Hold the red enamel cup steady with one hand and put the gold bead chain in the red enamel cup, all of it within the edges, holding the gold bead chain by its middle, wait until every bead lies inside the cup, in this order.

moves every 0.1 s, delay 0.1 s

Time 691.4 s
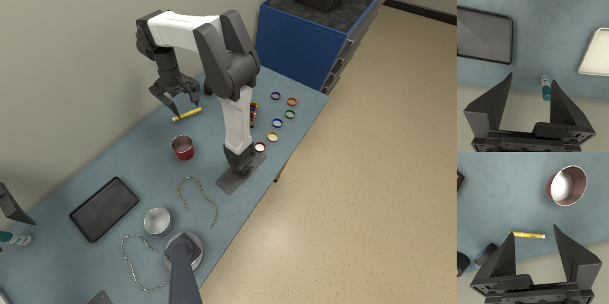C559 R467628369500600499431499428075 L377627271502600500431501427075

hold
R498500500499498503500 L503501503500498501500
R495501499498494507500 L509502508501495503500
R492501497497490512500 L520503514502494504500
R491501496496487516500 L533505520502495505500
R492500494496484520500 L545505524502496505500
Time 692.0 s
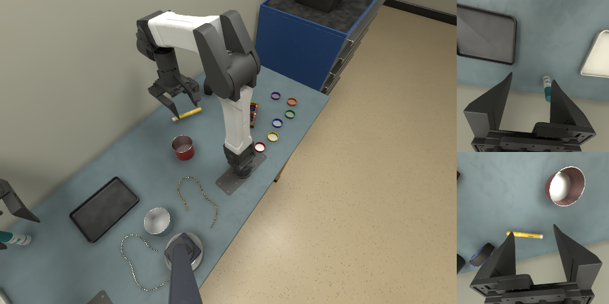C559 R466629369495600496435493424075 L381628274500600500432500426075

R492498493497483522460 L553504528503497505461
R492498492497481524460 L558504531503497505500
R491498491498481525461 L560504533504497505500
R490499491499480526500 L561504534504497504500
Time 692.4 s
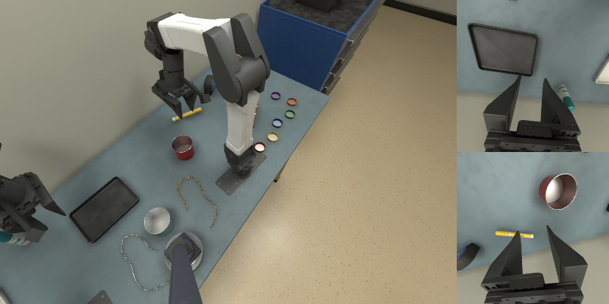C559 R466629367480598491446482418040 L396629281497600502430499429036

R489499491501480526500 L561506535503497504500
R489499491503480527500 L561507537503497504500
R489498492504480527500 L561506539504497504500
R489497493506480528500 L562506538506497504500
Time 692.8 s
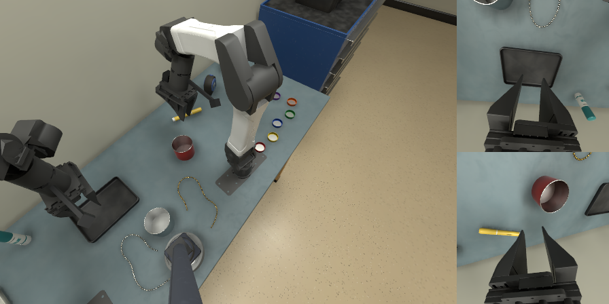C559 R465629364463592486465472411034 L415630289495600503427499432036

R489497493507480528500 L561505536506497503500
R489497493508480528500 L560506534505498503500
R489497492510480528500 L560508532504498503500
R488497493511481528500 L559509530503499503500
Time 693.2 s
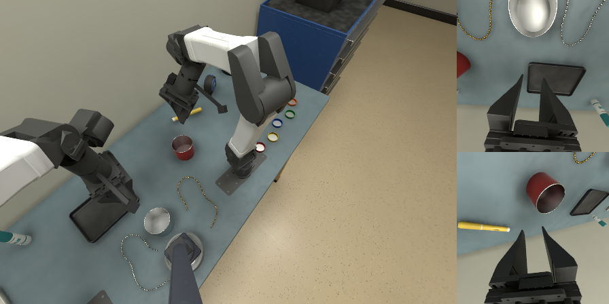C559 R464629361444581482488471405034 L436632299493599508425500434036

R488497493513481529500 L559511527502499503500
R489497493514482529500 L557512524502500503500
R490498493515483529500 L556514523502500503500
R490498493515484528500 L554516522502500503500
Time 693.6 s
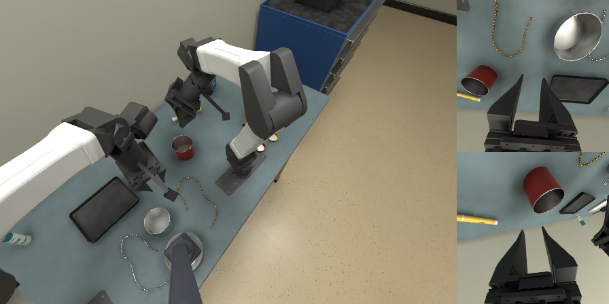C559 R463630358431570480506478403034 L452634307493599511423502436036

R491498493515485526500 L553518523502500503500
R492499494515487523500 L548519522503500502500
R493500495513490520500 L542520519502501502500
R495500496511492517500 L533518514502501501500
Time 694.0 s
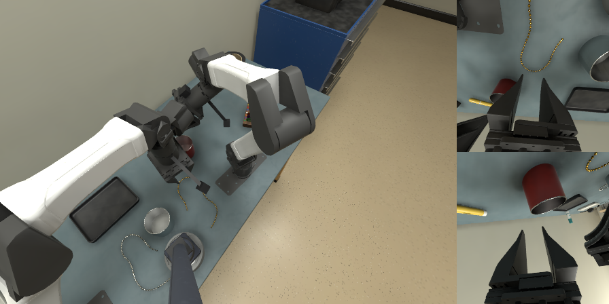C559 R463631356421557479520492402034 L469638314493599515421504438036

R496500497508494513500 L524515510
R496499499506496510500 L514512506
L507508504
hold
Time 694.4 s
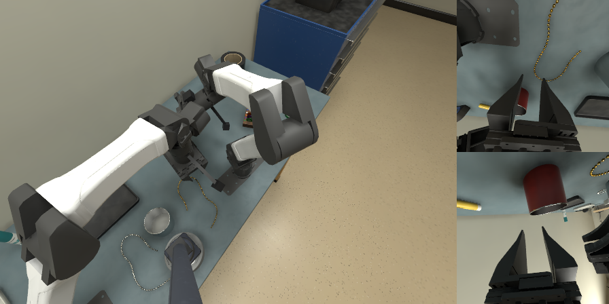C559 R462631354417551478525500403034 L477641317494598517421506439036

hold
hold
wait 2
R499500500 L501507501500500502500
R494502501503500503500 L499513503500502503500
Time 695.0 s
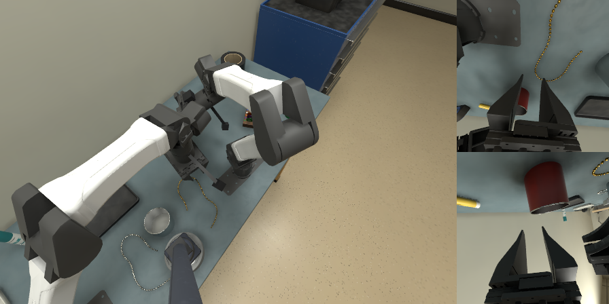C559 R462631354416550479526502403034 L477641317494598517421505439036

R490504502504500504500 L498520504501504505500
R488510500 L498528504501505505500
R489516499503499503500 L497536503500506505500
R492521499501500501500 L497540500499505505500
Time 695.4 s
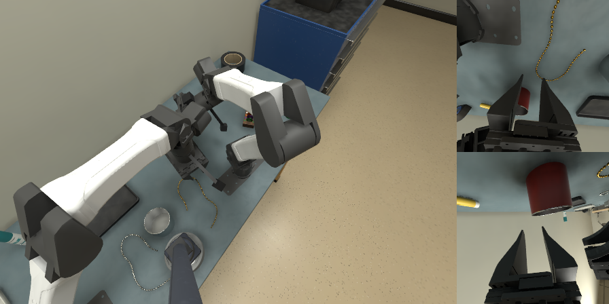C559 R460633354415548478527505404034 L477643318492598519420505440036

R496523501500501500500 L497540499
R498522502499501499500 L498536499499503504500
R500520502499501498500 L499531499499502503500
R500515501 L500527500
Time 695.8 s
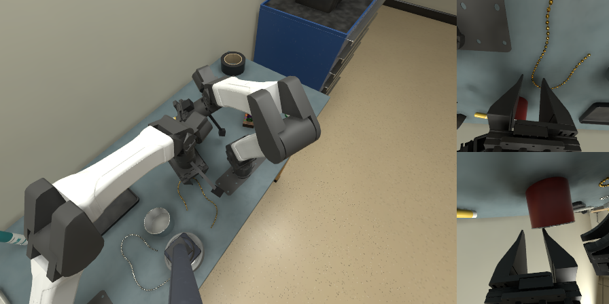C559 R459639353415547477527503404034 L475651317490598517418502442036

R500511500500501499472 L500524499
R500508500 L499522498
L498520497498501503500
hold
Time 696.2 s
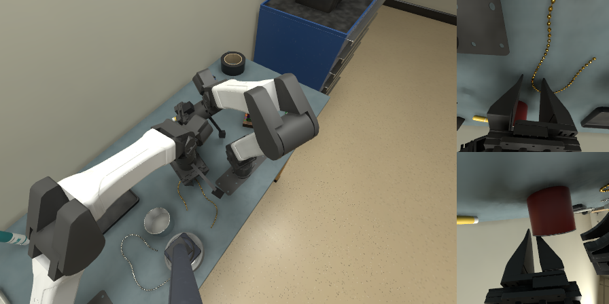C559 R459641353415547477527503404004 L476653318490598517418502443036

R501506500500501498497 L498520497
hold
L498520497498501503464
R501506499500500498507
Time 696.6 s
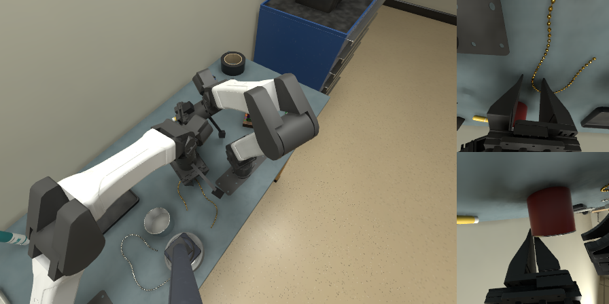C559 R459641353415547478527503404004 L476654318490598517418502443036

hold
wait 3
L502507498499500500500
L500493495498499500500
L500476495500498499500
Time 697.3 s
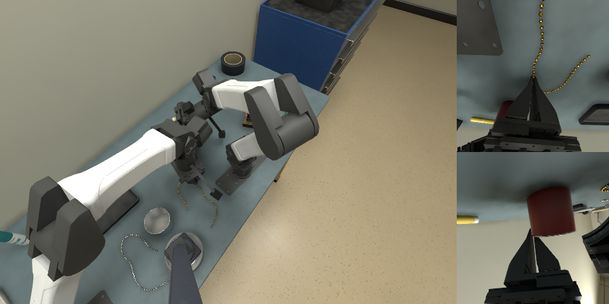C559 R459641353415547478527503404004 L474654316488598516418499443003

L501459496502496497500
L502443497506494494500
L503430499510492491500
L502422499513492488500
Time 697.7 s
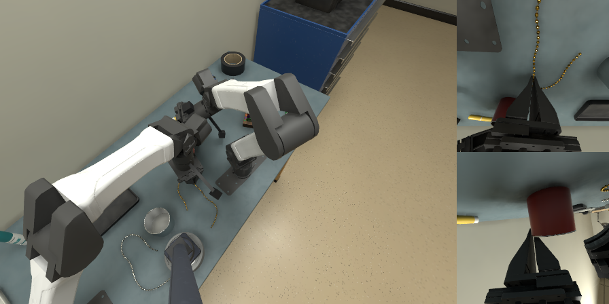C559 R459641353415547478527503404004 L473649315487598515419499441003

L501420499515492487500
L499423500515492487500
L495428501514493487500
L489433503512493488500
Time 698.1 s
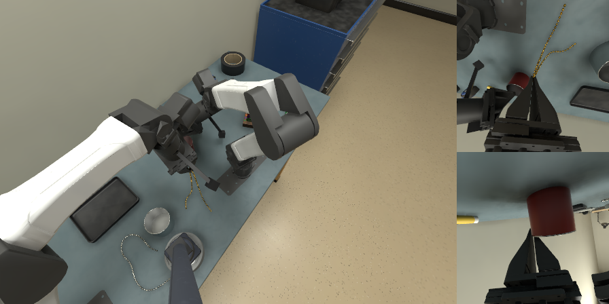C559 R459641353415547478527503404004 L473626317497595530424518437003

L484435507512494488500
L478433515513494488500
L475430522516495488500
L475431529518495488500
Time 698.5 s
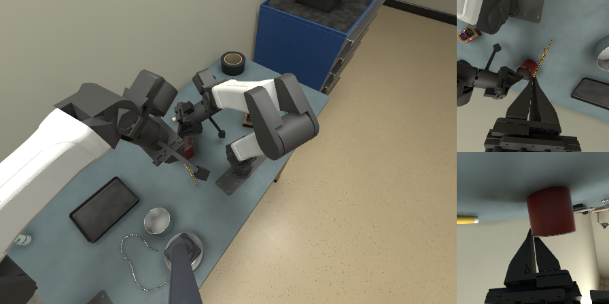C559 R459641353415547478527503404004 L469611319505592540430532435003

L476436535519496488500
L481444542520495488500
L487452548521495487500
L493461549520494487500
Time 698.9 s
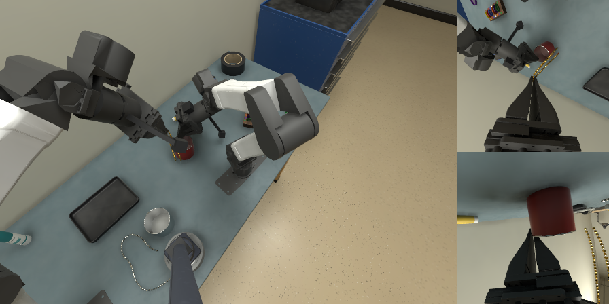C559 R459641353415547478527503404004 L462595329510583555439548437003

L498470547519494487500
L502479539516494488500
L504486531514494490500
L505493521510495492500
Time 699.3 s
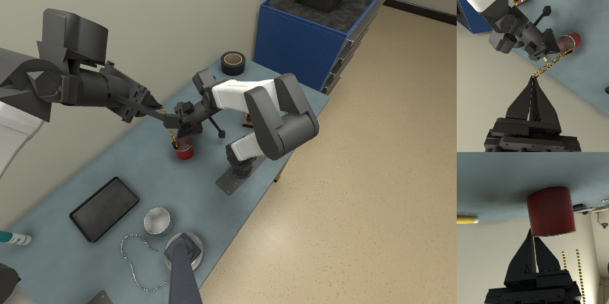C559 R459641353415547478527503404004 L460587342514571569449565443003

L503494512507496495500
hold
hold
hold
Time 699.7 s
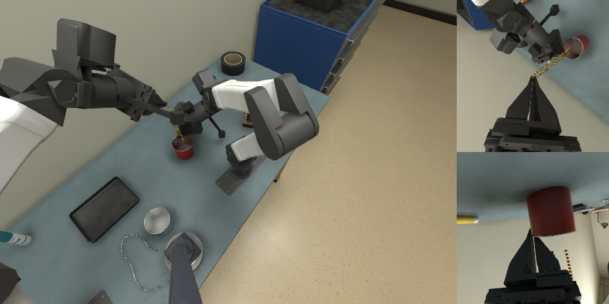C559 R459641353415547478527503404004 L461590344514570570452567443003

hold
hold
hold
hold
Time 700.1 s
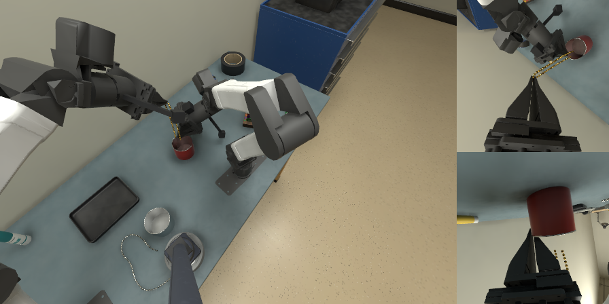C559 R459641353415547478527503404004 L461589345514569571452568444003

hold
hold
hold
hold
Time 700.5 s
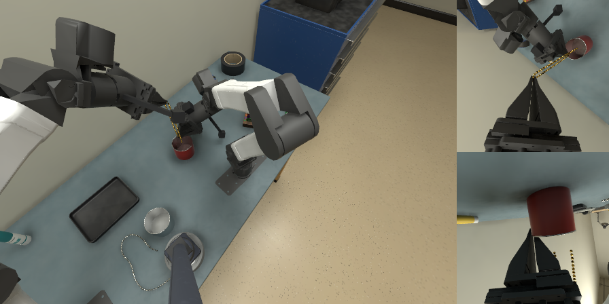C559 R459641353415547478527503404004 L461589345514569571452568444003

hold
hold
hold
hold
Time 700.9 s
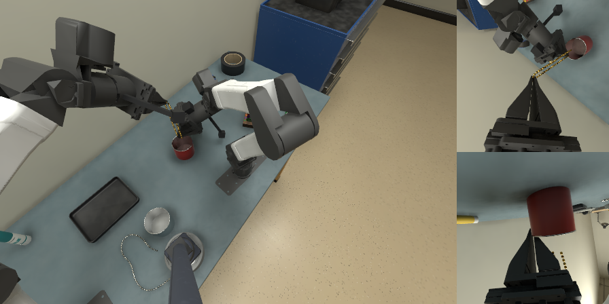C559 R459641353415547478527503404004 L461589345514569571452568444003

hold
hold
hold
hold
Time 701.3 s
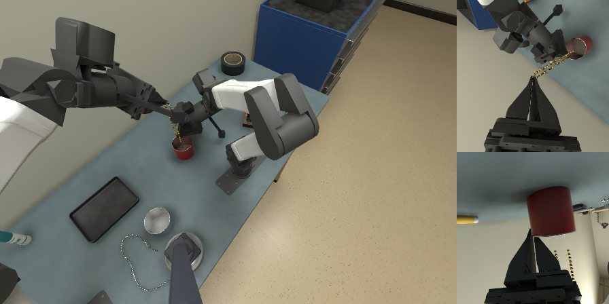C559 R459641353415547478527503404004 L461589345514569571452568444003

hold
hold
hold
hold
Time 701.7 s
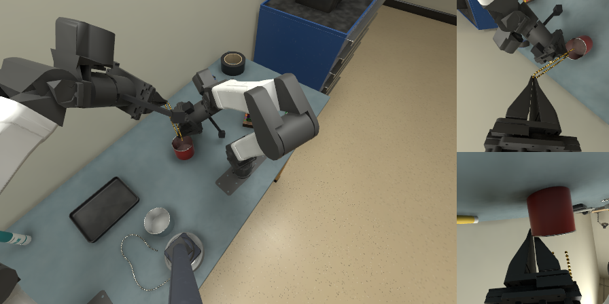C559 R459641353415547478527503404004 L461589345514569571452568444003

hold
hold
hold
hold
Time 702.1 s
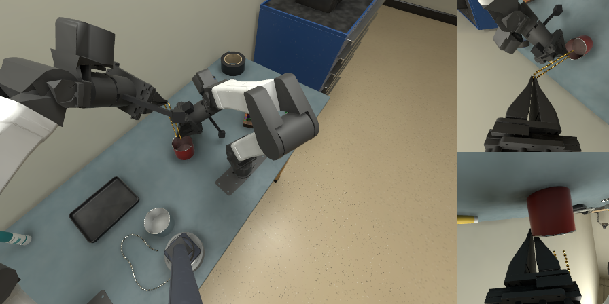C559 R459641353415547478527503404004 L461589345514569571452568444003

hold
hold
hold
hold
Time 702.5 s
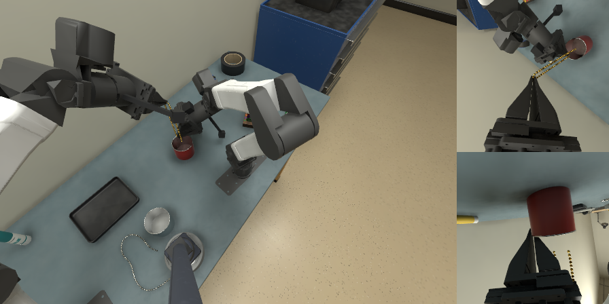C559 R459641353415547478527503404004 L461589345514569571452568444003

hold
hold
hold
hold
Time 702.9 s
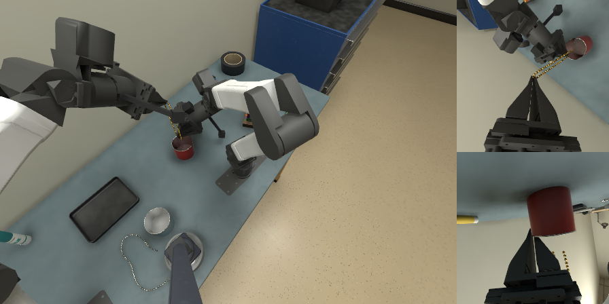C559 R459641353415547478527503404004 L461589345514569571452568444003

hold
hold
hold
hold
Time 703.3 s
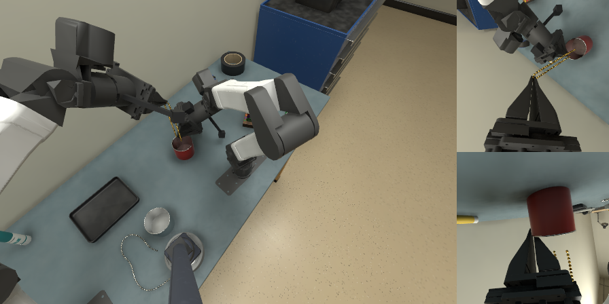C559 R459641353415547478527503404004 L461589345514569571452568444003

hold
hold
hold
hold
